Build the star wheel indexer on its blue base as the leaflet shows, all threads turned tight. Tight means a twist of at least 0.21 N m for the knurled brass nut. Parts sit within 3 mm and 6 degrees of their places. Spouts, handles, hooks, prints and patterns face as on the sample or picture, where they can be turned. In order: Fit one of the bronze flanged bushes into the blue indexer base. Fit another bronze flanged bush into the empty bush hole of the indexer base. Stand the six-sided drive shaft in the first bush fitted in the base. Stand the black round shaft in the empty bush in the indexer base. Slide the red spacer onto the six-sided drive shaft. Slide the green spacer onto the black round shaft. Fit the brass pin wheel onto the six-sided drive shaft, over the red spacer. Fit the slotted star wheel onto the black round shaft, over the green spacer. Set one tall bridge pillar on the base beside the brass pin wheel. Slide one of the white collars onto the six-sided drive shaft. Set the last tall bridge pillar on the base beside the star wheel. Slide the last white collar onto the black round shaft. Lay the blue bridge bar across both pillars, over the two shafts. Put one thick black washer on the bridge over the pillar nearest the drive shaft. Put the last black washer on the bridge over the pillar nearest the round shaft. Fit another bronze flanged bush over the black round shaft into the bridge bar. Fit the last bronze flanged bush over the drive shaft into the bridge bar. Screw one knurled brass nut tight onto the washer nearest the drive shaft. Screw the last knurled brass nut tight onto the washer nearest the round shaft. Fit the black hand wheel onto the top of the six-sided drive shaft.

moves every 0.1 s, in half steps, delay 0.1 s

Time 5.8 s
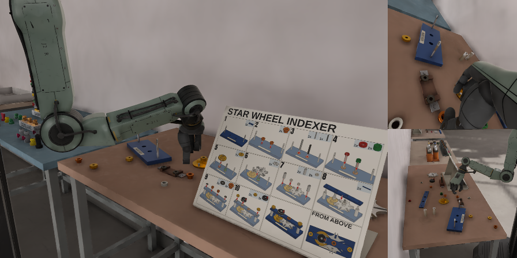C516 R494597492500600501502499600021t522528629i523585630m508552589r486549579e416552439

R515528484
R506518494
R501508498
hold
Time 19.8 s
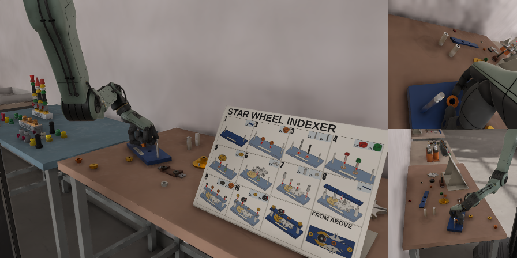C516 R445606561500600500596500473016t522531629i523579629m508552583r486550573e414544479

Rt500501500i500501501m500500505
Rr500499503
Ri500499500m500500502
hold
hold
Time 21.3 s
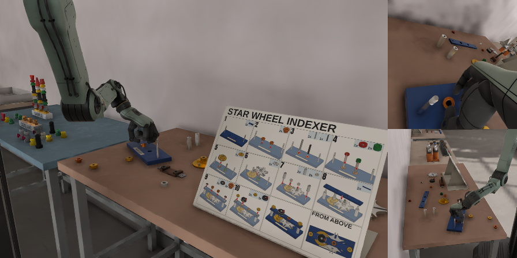C516 R445603560500600500596500473016t522531629i523581630m508552589r486548579e414544478

Rt500510500i501491501
Rt500501499i500499499
Rt501504497i501495497m500500498r500501498
Rt500496500i500497500m500500501r500501500
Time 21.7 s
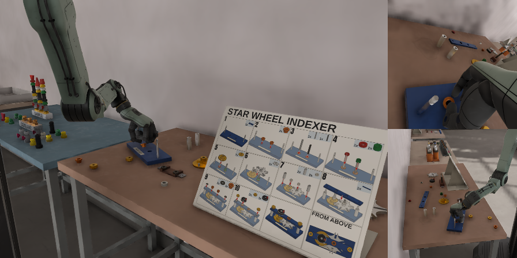C516 R445603560500600500596500473006t522538628i524574629m508552589r486548579e414544478

Rt500501501m500500501r500500501
Rt500502501i500498501
hold
Rt500504500i500499500
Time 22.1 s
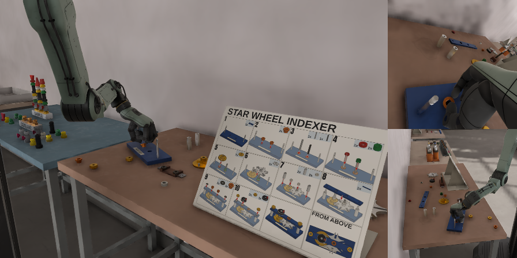C516 R445603560500600500596500473003t523540629i524571631m508552590r486548580e414544478

Rt500504498i501495498m500500499r500500499
Rt501509495i502490495m500500496r500500496
Rt500501501i500501501m500501500r501500500
Rt499498502m500500502r500500501
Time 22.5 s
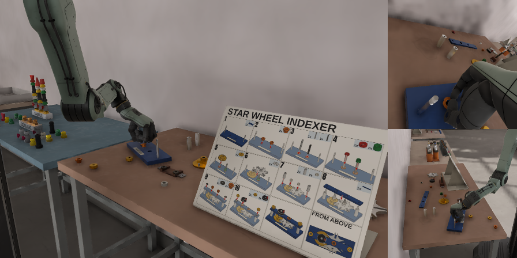C516 R445603560500600500596500473000t523546626i526564627m508552587r486548577e414544478

Rr500500502
hold
hold
R500508500
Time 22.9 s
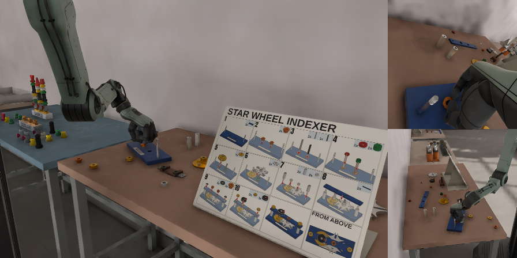C516 R445603560500600500596500473000t522543628i525570631m508552590r487548579e414544478

R501518498
R501526498
R501532498i499502502
R501538496
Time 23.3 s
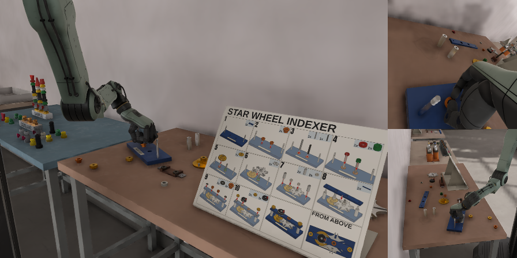C516 R446605560501600501596499473000t522543628i525567627m508552590r487548579e414544478

R500544493i498505505
R499546494t500502500i499503504m500500498r500500499
R499546494t500505500i500500504m500500496r500500497
R498544492t501508498i500497503r500500496
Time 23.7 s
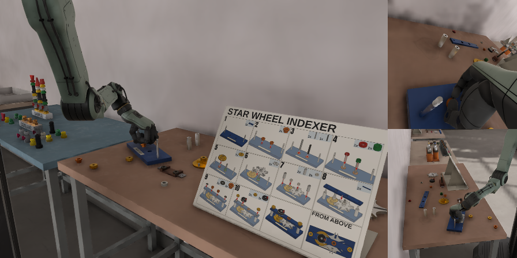C516 R446606561501600502596500473000t523545625i526567624m508552588r487548578e414544479

Rt501511497i500494502m500500496
Rt501508498i500497504m500500496r500500497
Rt500505500i499500505m500500496r500500497
Rt500501502i498503507m500500496r500500497
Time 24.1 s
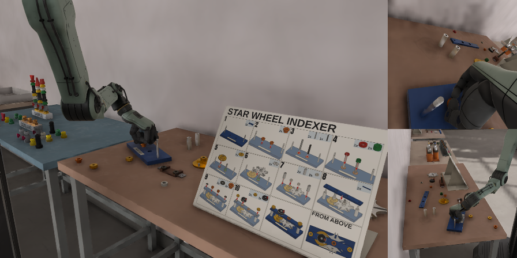C516 R447606561501600502596500473000t523546625i526565622m508552583r487548574e414544479

R495532489t500500502i498504507m500500498r500501498
R495526489m500500501r500501500
R495534489r500501501
R498544489m500500502r500500502
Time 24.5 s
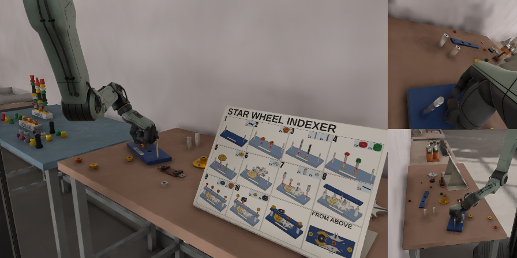C516 R447606561501600502596500473000t522547626i526565623m508552582r487549572e414544479

R498548489
R498552489
R498552489
hold
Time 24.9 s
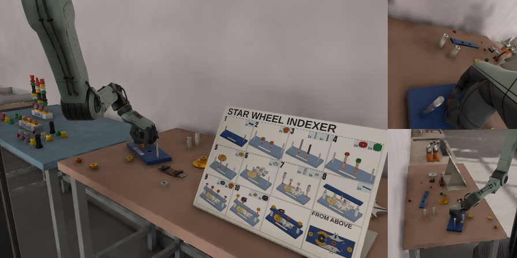C516 R447606561501600502596500473000t522546625i526565622m508552583r487549574e414544479

Rm500500501
hold
R498550489
R497544491
R495536489
hold
R497542491
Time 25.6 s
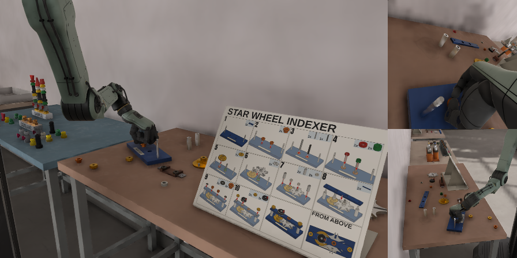C516 R447606561501600502596500473000t522547625i526565622m508552584r487549574e414544479

R498548489
R499556487
R500560488
R500562488
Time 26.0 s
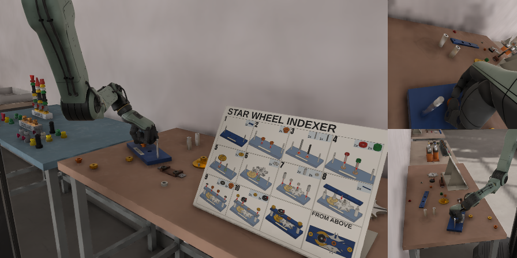C516 R447606561501600503596500473000t523546624i526565622m508552584r487549574e414544479

R498562489r500500501
R498562489
Rm500500501
hold
R498560489t500500503i499503506
R498552489t500497504i498505506m500500501r500500501
R497540491t500492504i498510508m500500503r500499503
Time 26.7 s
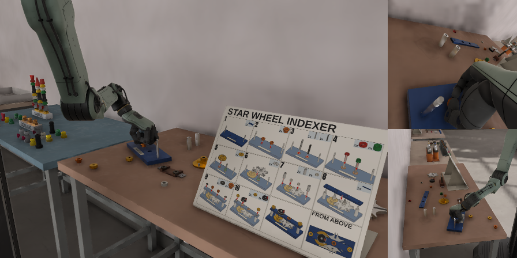C516 R447606561501600503596500473000t523546623i526565621m508552584r487549575e414544479

R494522494t499487505i497514508m500499504r500499504
R493506496t500486506i497515509m500500503r500500504
R492498497t499485506i497515509m500501502r500500502
R491492499t498483506i498507504
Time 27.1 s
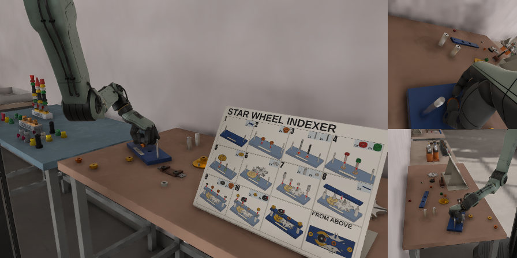C516 R447606561500600500596500473004t524542624i524578628m508552588r487548580e414544479

R490494501t498481506i500501501
R496500499i500499500
Rt500502500
Rt500507498
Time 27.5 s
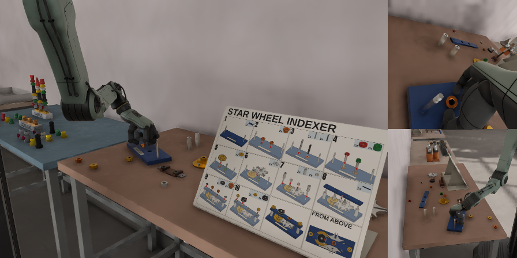C516 R445605561500600500596500473024t522524630i523582630m508553589r487548580e414544479

hold
hold
R498496499
R499490497t500501500
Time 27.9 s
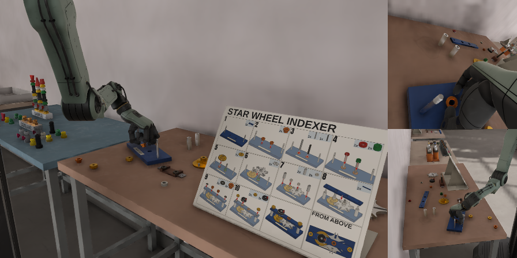C516 R445605561500600500596500473017t522531629i523582630m508553589r487548580e414544479

R501492496
R501496496
hold
hold
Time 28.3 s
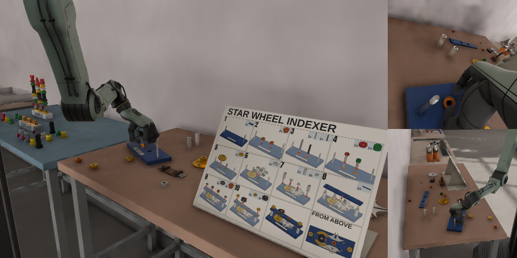C516 R445603560500600500596500473016t522532629i523582630m508553589r487548580e414544478

hold
Rt500503500i500497500
Rt500506500i501493500
Rt500509500i501490500
Rt500501500i500499500
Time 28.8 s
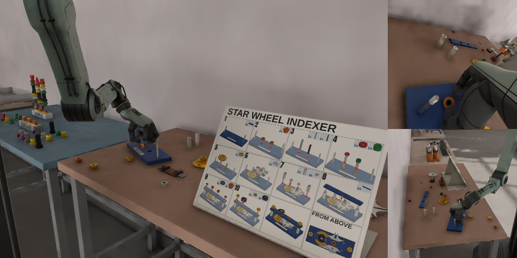C516 R445603560500600500596500473012t522534629i523578630m508553589r487548580e414544478

Rt501504497i501495497m500500498r500500498
Rt500497500i500497500m499500500r500501500
Rt500501501r500500501
R501500498t500502501i500498501r500500501
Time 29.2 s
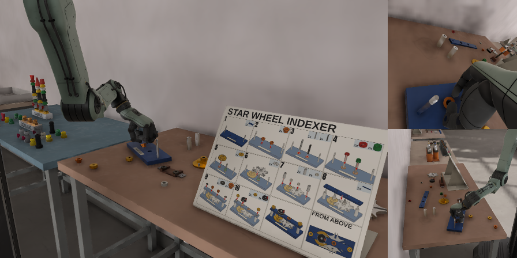C516 R445603560500600500596500473004t522539627i524572629m508553588r487549579e414544478

Rm500500501
Rt500504500i500499500
Rt500504498i501495498m500500499r500500499
Rt500500501i500499500m500500501r500499500
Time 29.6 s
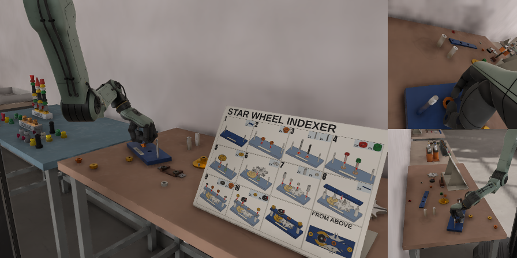C516 R445603560500600500596500473001t522541628i524570630m508552589r487549580e414544478

Rt500500499m500500501r500499500
Rt501504498i501495498m500500498r500500498
Rt500501500i500500501m500501500r500501500
Rm500500501
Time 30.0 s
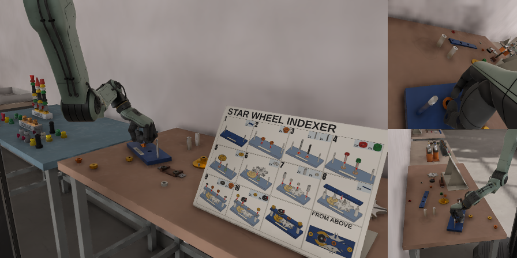C516 R446603560500600500596500473000t523543627i524569630m508552589r487548579e414544478

hold
Ri500501500
hold
R500504500
R500512500
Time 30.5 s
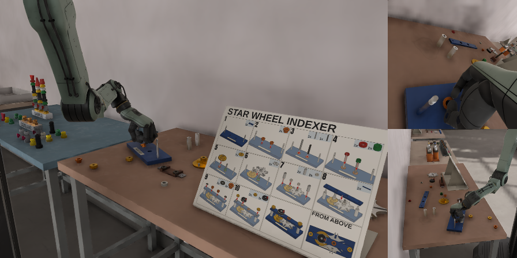C516 R445603560500600500596500473000t523543628i524570631m508552590r487549580e414544478

R500520500i500499499
R501526498
R502530497
R503538495i500498499m500500499
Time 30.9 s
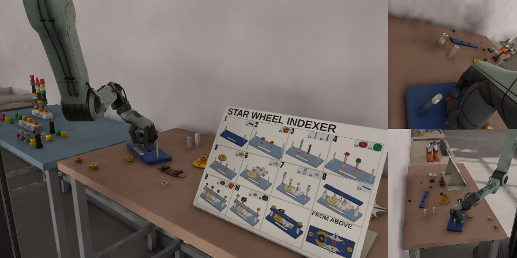C516 R446606560500600501596500473000t523544626i524571630m508552590r487549580e414544478

R505544492t500501502i501495498m500500497r500500498
R507550490t501502503m500499496r500500496
R507554490t501503504i501493498m500500496
R505556489m500500496r500500497
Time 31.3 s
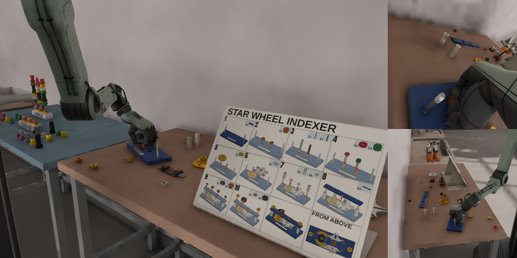C516 R446607561500600502596500473000t521544621i525572630m508552587r487549577e414544479

R506556487r500501497
hold
Rr500500499
hold
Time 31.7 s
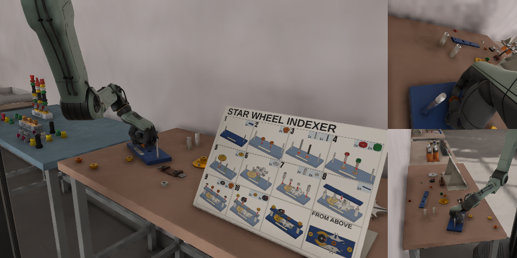C516 R446607561501600502596500473000t521544621i524572630m508552583r487550573e414544479

hold
R505546489t502502506i501495499r500500501
R502534489t502497506i500501500m500500503r500500503
R500518493t502491507i499507500m500500505r500499505
R499502494t501490507i498509501m500500506r500499505
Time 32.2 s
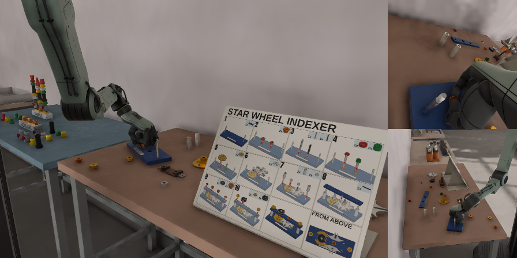C516 R446607561500600501596500473000t521544621i525572630m508552585r487549576e414544479

R497494498t501488507m500500503
R496492499t501487506
Rt500489505i500501500
R497498501t500495502
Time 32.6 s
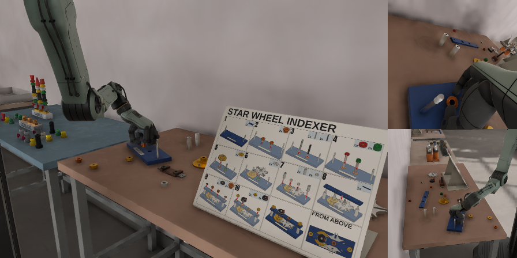C516 R445605561500600500596500473017t523530629i523581631m508552589r487548580e414544479

R500500500t500502499
Rt500504498
hold
hold
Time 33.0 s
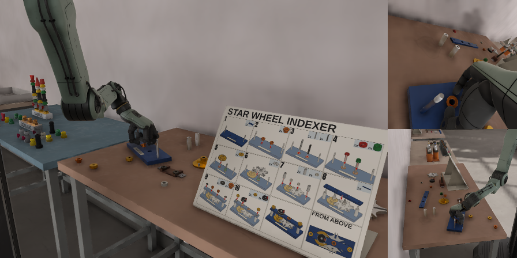C516 R445605561500600500596500473016t523531629i523581631m508552589r487548580e414544479

R500500500497498501500
R500500500493494500500
R500498500489490498500
R501498503486488496500
R499498504480484494500
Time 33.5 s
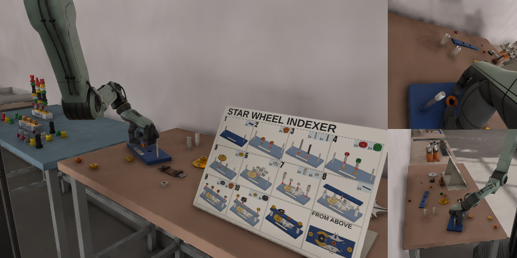C516 R445605560501600495597498477016t523531629i523581631m508552589r487548580e414543480

R498500503478480493500
R499500502477478492500
R501500503478480490500
R499500502478482490500
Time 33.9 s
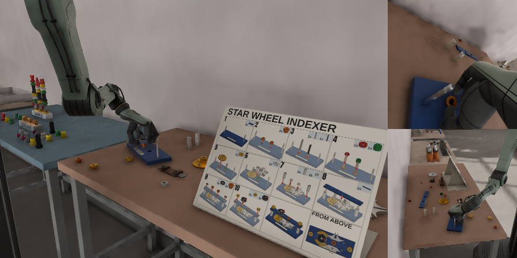C516 R445604561509597478599489494016t523531629i523581631m508552589r487548580e412540486

R497502501481482490500
R499502502487486491500
R500502500490490493500
R500500500493494496500
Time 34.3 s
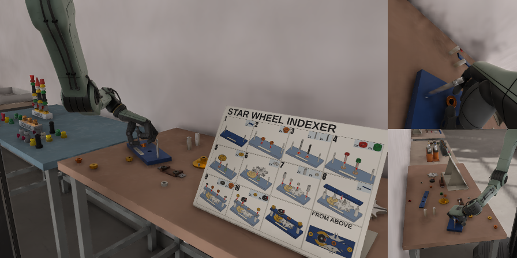C516 R446605560518593468598483507016t523531629i523581631m508552589r487548580e411539488

R500500500497496498500
R500502500498498499500
hold
hold
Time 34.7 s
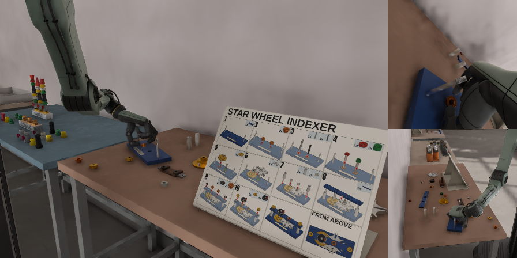C516 R446605560522591465598481511016t523531629i523581631m508552589r487548580e410539489

hold
Rt499502500i500496500
Rt500504500i501495500
Ri501495500
Rt500503500i501495500
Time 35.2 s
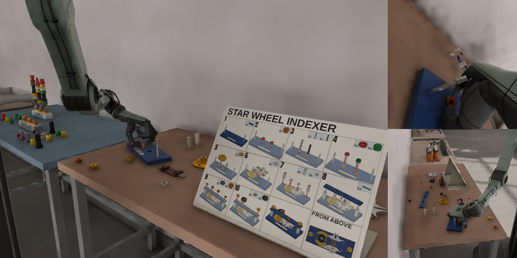C516 R446605560522591465598481511011t522534629i524577631m508552589r487548580e410539489

Rt500499500i500495500
Rt500497500i500495500
R500500500t500501499i500498499
Rt500503499i500498498m500501498r500500498
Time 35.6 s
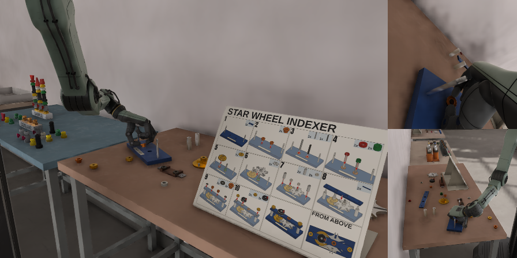C516 R446605560522591465598481511010t522533629i524573631m508552589r487548580e410539489

Rt500505499i500497498m500500497r500500497
Ri501495498m500500496r500500496
Rt500505498i501494498m500500496r500500496
Rm500500496
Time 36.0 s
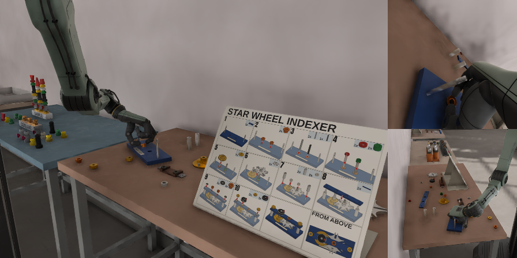C516 R446605560522591465598481511008t522535629i524574631m508552585r487548576e410539489

Rt500506497i501493497m500500496r500501497
Rt501507497
Ri502492497m500501497r500501498
Rt501508496i502491496r500501498
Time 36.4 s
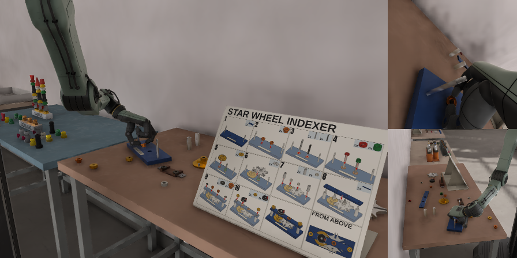C516 R445605560522591465598481511008t522535629i524574631m508552581r487549572e410539489

Rm500501498r500501498
hold
Rt501510496i502489495m500500498r500501498
hold
R500500500503500502500
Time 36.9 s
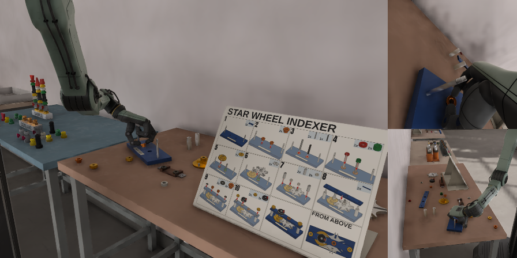C516 R446604560522591465598481511009t522535629i525573631m508554578r487551569e410539489

R500500500513500509500
R501498498520500513500t501511495m500501499r500501499
R501496498522500514500
R501498498520500513500
